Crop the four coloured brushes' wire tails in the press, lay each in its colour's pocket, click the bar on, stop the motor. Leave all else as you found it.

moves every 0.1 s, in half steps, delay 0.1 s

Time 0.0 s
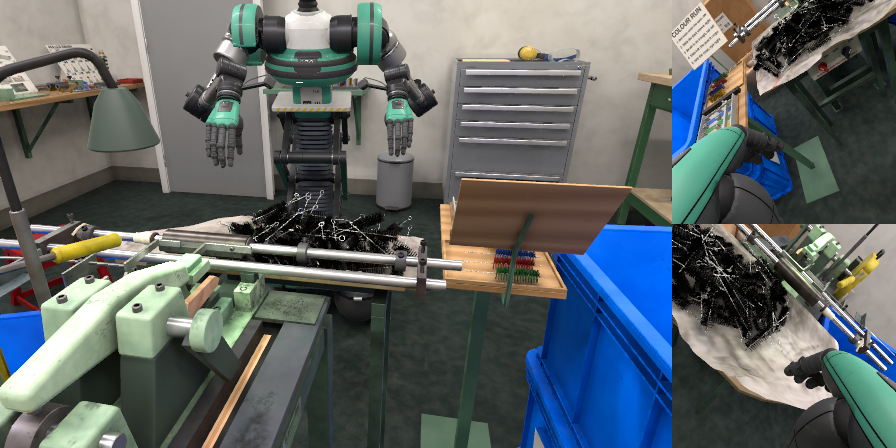C524 R432572518500600500496500400096t515488623i521606624m504606625r487607622l472604602e388552610 L538578567501600500503500600096t515512623i521394624m504394625r487393622l472396602e574557664

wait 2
Ri501500500r500489501l500498501
Ri502500500m501500500r500458494l502476507
Rm502500500r502436467l506446496
Rm502500500r503448447l507438468
Ri501500500r502477454l504461454
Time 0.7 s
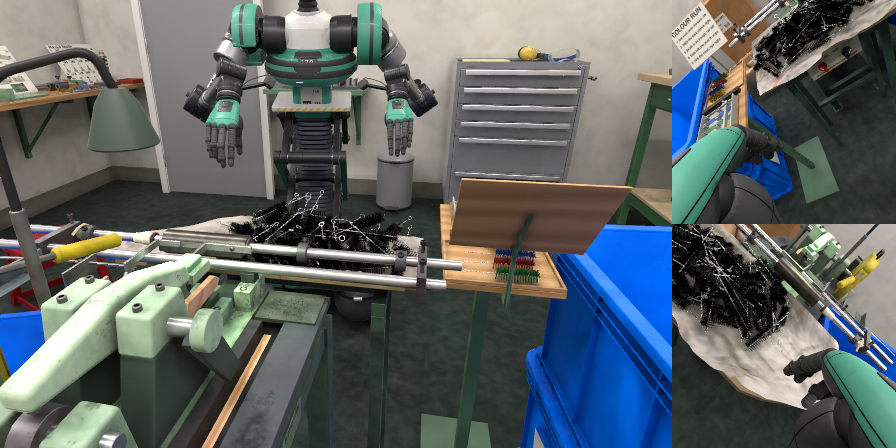C524 R432572518500600500496500400096t515488623i523605624m505606625r488564615l474579609e388552610 L538578567501600500503500600096t515512623i521394624m504394625r487393622l472396602e574557664

Rr501496475l502488462
Rr500500493
Rr500500498l501500495
Rr500500498l500500498
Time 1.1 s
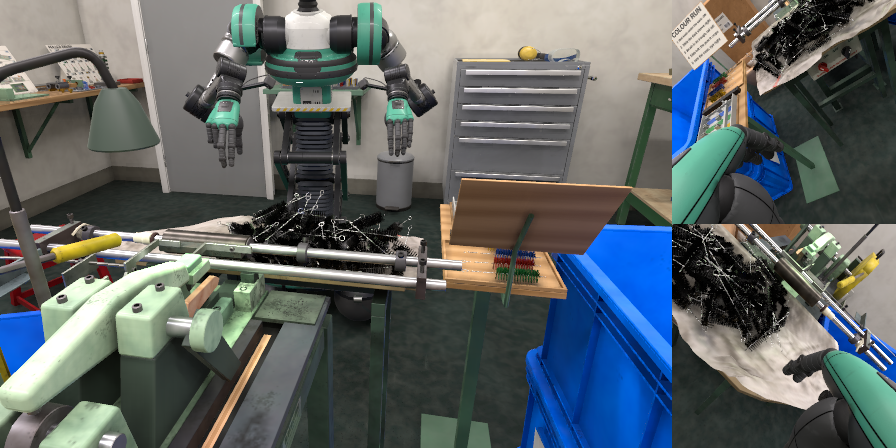C524 R432572518500600500496500400096t515488623i524605624m506606625r490540567l479539561e388552610 L538578567501600500503500600096t515512623i521394624m504394625r487393622l472396602e574557664

Li501500500r500511501l500502501
Rl500500499 Li502500500m501500500r500542494l502524507
Lm502500500r502564467l506554496
Li502500500r503552448l507562468
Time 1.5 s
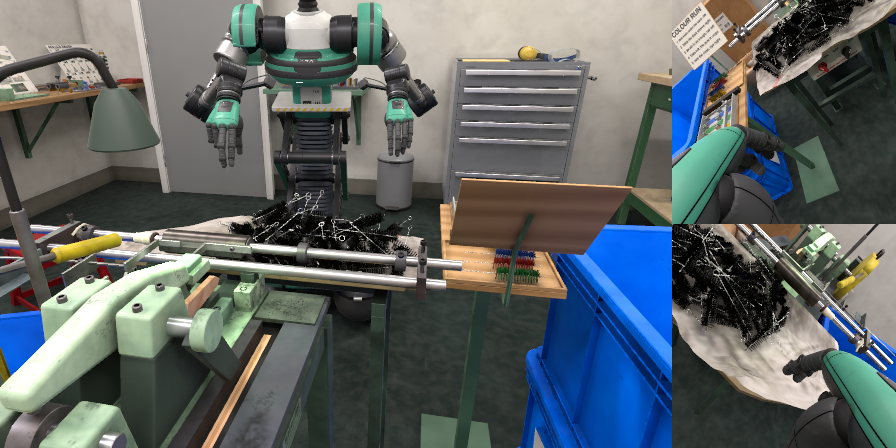C524 R432572518500600500496500400096t515488623i524605624m506606625r490540566l478539560e388552610 L538578567501600500503500600096t515512623i522395624m504394625r487421621l473409608e574557664

Lr502524454l504539454
Lr501504475l502513462
Ll500499483
Ri500498501 Li500502501r500500496l501500495
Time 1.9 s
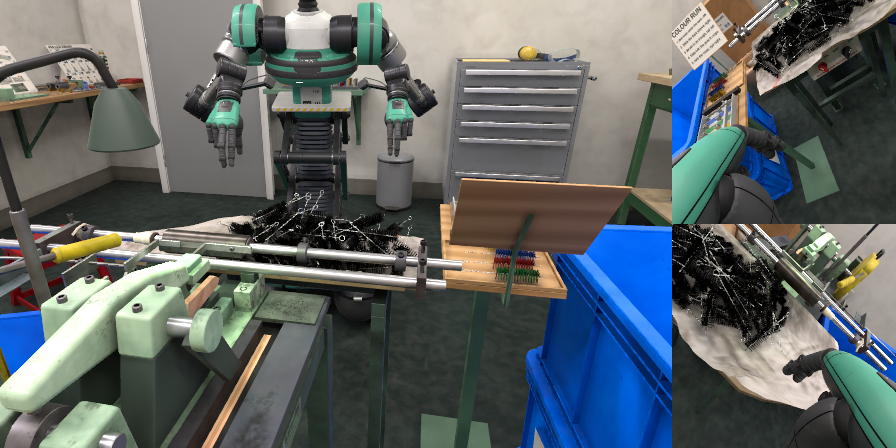C524 R432572518500600500496500400096t515488623i524605624m506606625r490540566l478539560e388552610 L538578567501600500503500600096t515512623i524395624m506394625r490460569l478461563e574557664

R509502501497496505500t500506501i500491501m500494500 Lt500494501i500509501m500506500l501500498
R521504503495488513500t500511501i500486501m500488500 Lt500489501i500514501m500512500
R539508505489480522500t500511501i500488500m500488500 Lt500488501i500512500m500512500l500500499
R554512507485472529500t500512500i500490499m500488500 Lt500487500i500510499m500512500
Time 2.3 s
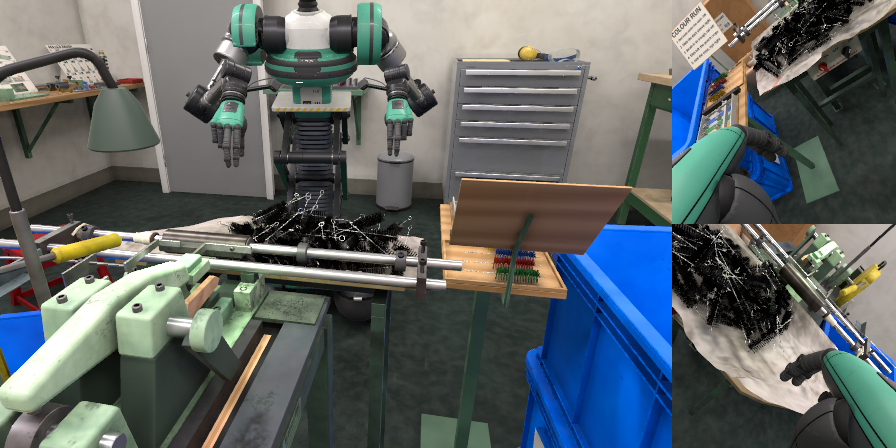C524 R434572518494600497502497400085t515496624i524594626m506598625r490540566l478539560e389552609 L538578567501600500503500600085t515504624i524406626m506402625r490460566l479461560e574557664

R562514509484466535500t500513500i500489500m500488500 Lt500487500i500511500m500512500
R564514510482466538500t500513500i500488500m500488500 Lt500487500i500512500m500512500
R564516510482466538500t500513500i500487500m500488500 Lt500487500i500513500m500512500
R564516510483466536500t500511500i500488500m500488500 Lt500489500i500512500m500512500
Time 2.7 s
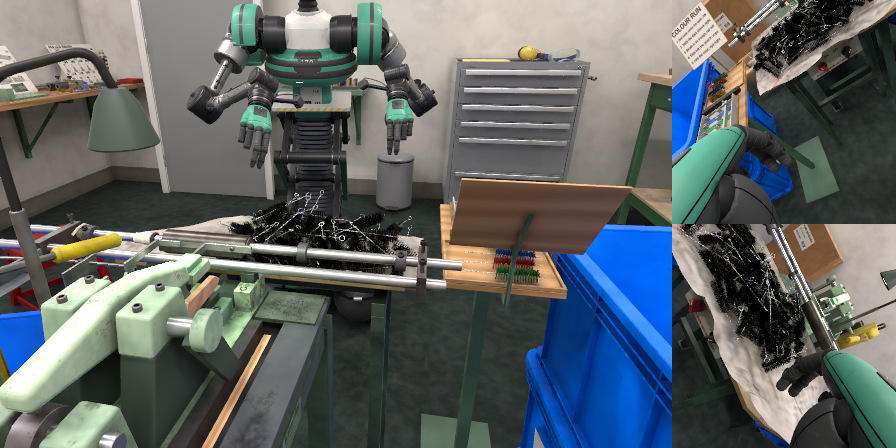C524 R448576520468592478531488406053t515512624i524578625m506582625r490540566l478539560e393552607 L538578567501600500503500600052t515487624i524422625m506418625r490460566l479461560e574557664

R562516509483464536500t500510500i500495500m500488500 Lt500490500i500511500m500512500
R561518511483464536500t500508500i500495500m500495500 Lt500491500i500505500m500507500
R561518511483466536500t500502500i500498500m500496500 Lt500498500i500503500m500505500
R561518511483466536500t500503500 Lt500497500m500503500
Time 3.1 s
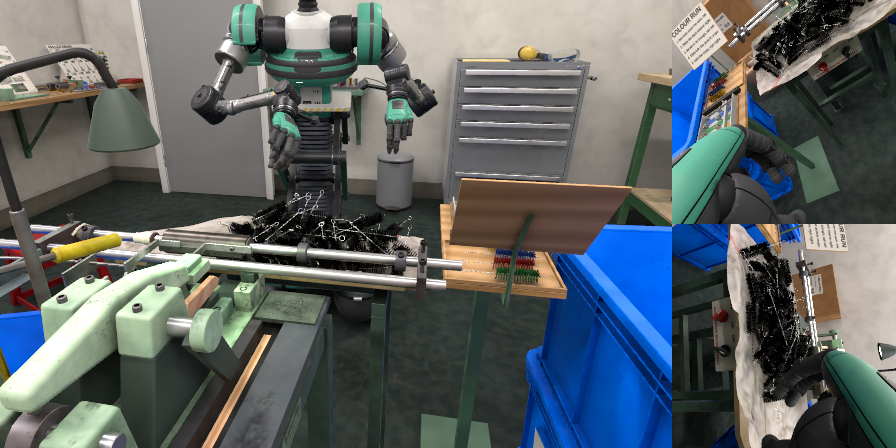C524 R461579521453577457557489418034t515522624i524571625m506572625r490540566l478539560e397552605 L538578567501600500503500600032t515477624i524431625m506429625r490460566l479461560e574557664

R559518510483466536500t501507499i500496500m500494499r500500499l500500499e518494485 Lt500498499i500502499m500502499
R559518510484464535500t500502500i500499500m500499500r500501500l501500500e518492485 Lt501486497i499507498m500506498r500500498l500500498
R558518509484464535500e519494488 Lt500499500i500501500m500501500r500500501l501500500
R559518510481466535500i500502500r500500501e523496488 Lt501491498i499504499m500504499r500500499l501500499
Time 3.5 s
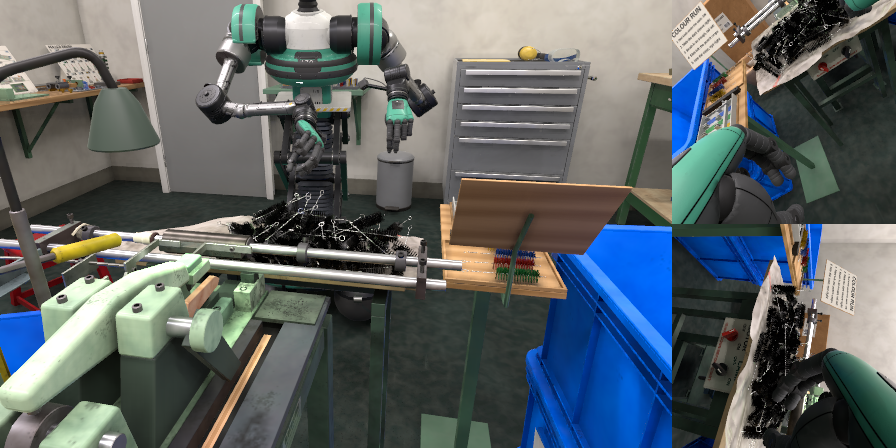C524 R472582522449560438575497434028t515526624i524568625m506568625r490540566l479539559e401551603 L538578567501600500503500600021t516470623i523435624m506434624r490460565l478461559e574557664

R558520509481466535500 Lt499505501i500496501m501498501r500500501l500500501
R558520509483464536500 Lt500504501
R555518509483464536500 Ll500500501
R555518509483466536500
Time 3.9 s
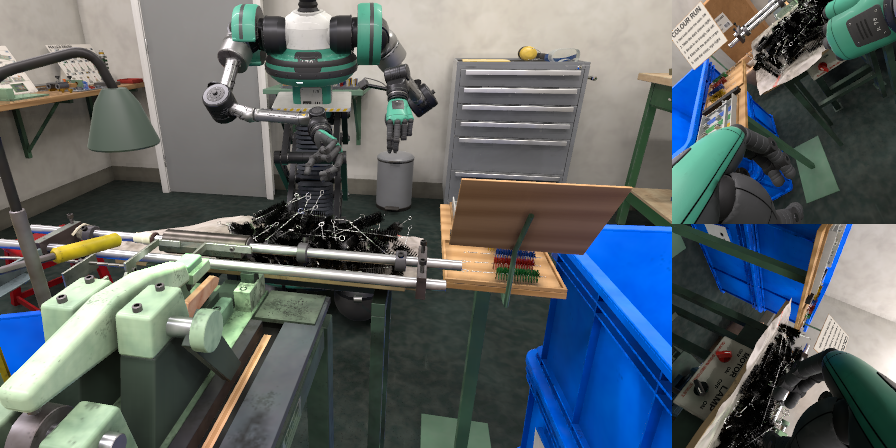C524 R485585523454536419589512455031t515524624i524570625m506570625r490540566l479539560e406550600 L538578567501600500503500600025t515473624i523433625m507433625r490460566l478461559e574557664

R555518509483466536500
R554518507483466536500
R554518507484466535500
R552518506484466535500e525482485
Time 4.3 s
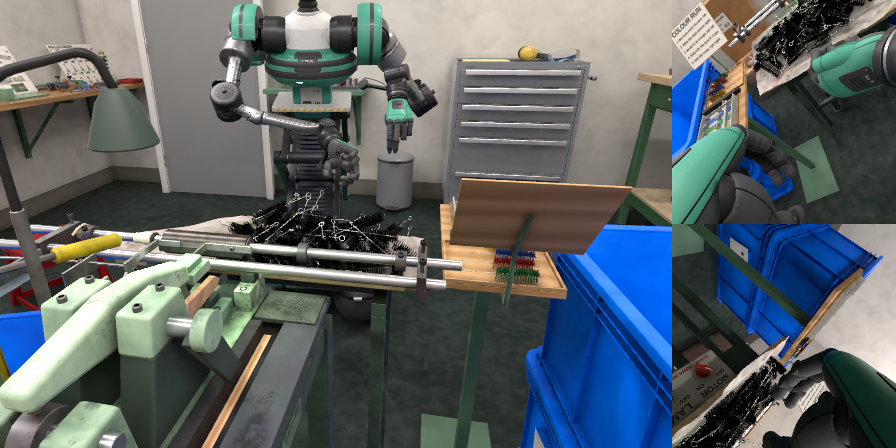C524 R499588525471512405591535477031t515524624i524570625m506570625r490540566l479539560e414548598 L538578567501600500503500600027t515474624i523432625m507432625r490460566l479461560e574557664

R544516505486470531500
R533510503490476524500
R520506505496486514500
hold
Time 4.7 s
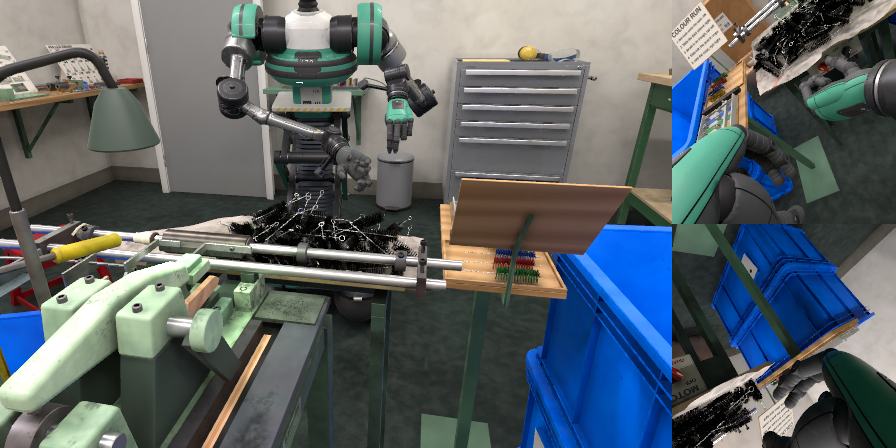C524 R506591525487500401586549489031t515524624i524570625m506570625r490540566l479539560e417546596 L538578567501600500503500600027t515474624i523432625m507432625r490460566l479461560e574557664

R500500500500498500500
hold
hold
R500504500e500510504 L500504500
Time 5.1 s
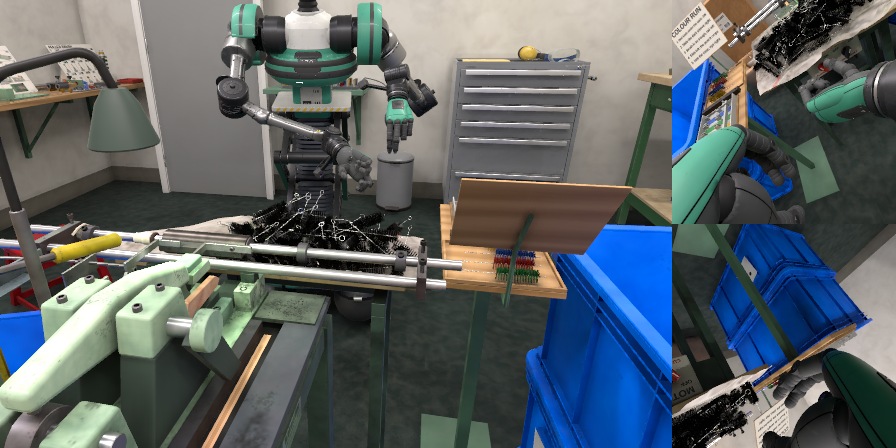C524 R507591525488500401586550490031t515524624i524570625m506570625r490540566l479539560e417546595 L538578567501600500503500600027t515474624i523432625m507432625r490460566l479461560e574557664

R502516501e497536512 L500516500e497516501
R501534503e494564518 L500530500e496532500
R499546502502500501500e493582516 L500544500503500499500e492548498
R500554500e495586516 L501564498504500500500e491552499
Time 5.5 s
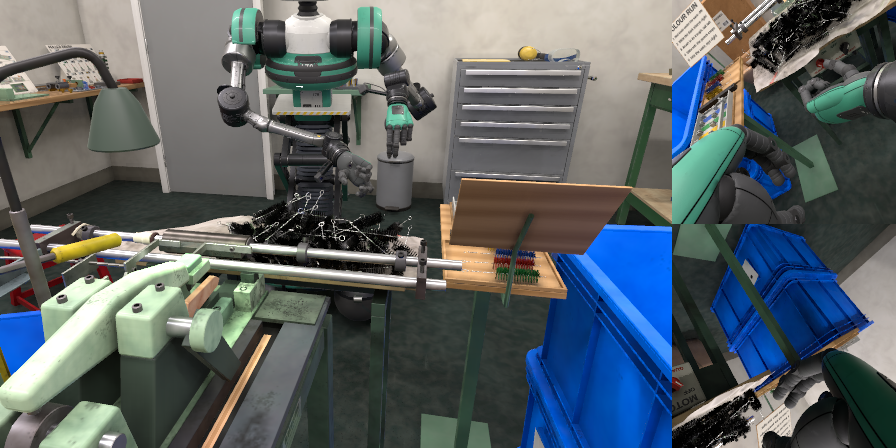C524 R507596526488501401586550490031t515524624i524570625m506570625r490540566l479539560e417553598 L538583567501600500503499600027t515474624i523432625m507432625r490460566l479461560e573560664

R500554500e496584514 L500580500507500500500e494550499
R502548501500500500500e497578510 L501582503509500501500e497548498
R502544501e494572506 L500574504509500501500e499546495
R500542500e495570504 L501570503507500500500e500546496
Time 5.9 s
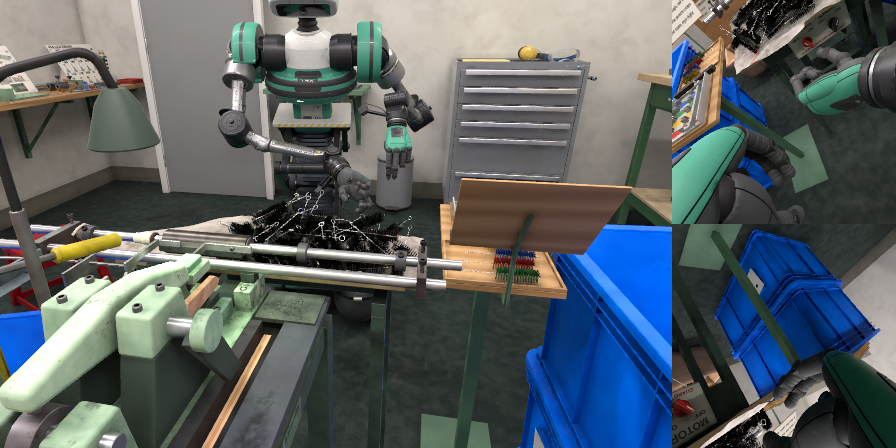C524 R507608526488502401586551490031t515524624i524570625m506570625r490540566l479539560e416570600 L538599568500600506503494600027t515474624i523432625m507432625r490460566l479461560e572571664

R500540500e495570504 L499570502508500498500e501546494
R500540500e495570504 L500572504508500498500e501546494
R500542500e495572504 L499576506509500501500e500546496
R500542500e497574505 L500578507509500501500e499548497
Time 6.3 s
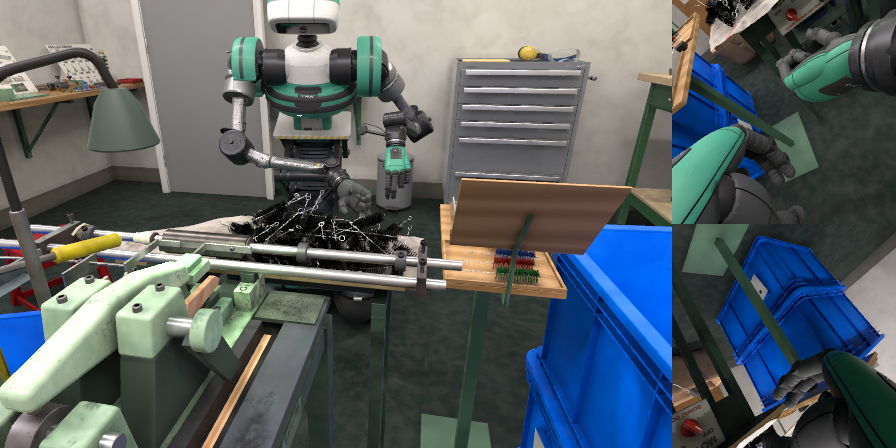C524 R507617526488502401586551491031t515524624i524570625m506570625r490540566l479539560e415585601 L538615569501599513503487599027t515474624i523432625m507432625r490460566l479461560e572580663

R498540499e499574506 L500578507510500499500e499548495
R500536500498500499500e499572509 L500576507510500499500e499546495
R500530500e501572510 L500572507509500501500e500544496
R500520500498500499500e502572508 L500556507507500500500e503544495
